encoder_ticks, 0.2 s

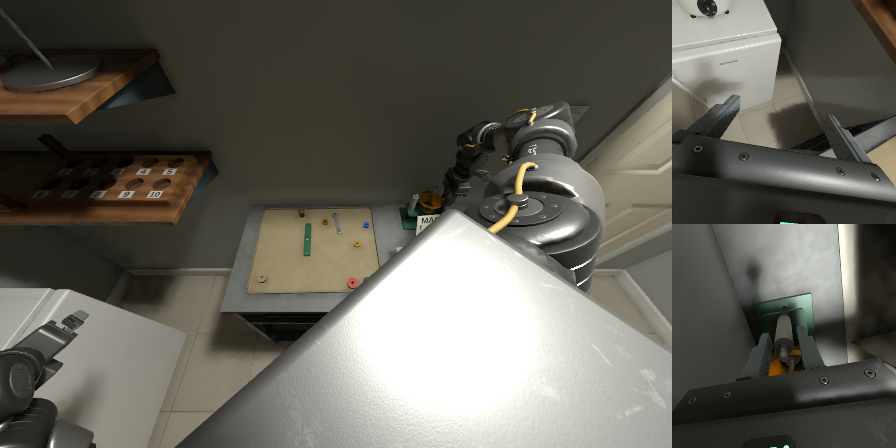R joints 57 79 -102 51 -49 20 20, 282 -790 137, 0 -1 -100, -78 63 -1, 34. L joints 12 1 11 135 -27 -103 29, 512 324 337, 69 21 -69, 29 -96 0, 110. Torso joints 944. Base. Head -41 54. Camera 106 -48 810, 45 -38 -81, -65 -76 0
2698,2948,886,2634,1490,2278,2273,34,2183,2057,2175,3588,1745,881,2378,110,944,0,0,2048,1587,2660

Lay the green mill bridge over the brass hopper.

2726,2968,894,2659,1458,2258,2263,34,2183,2056,2175,3589,1746,882,2376,110,944,0,0,2048,1587,2660
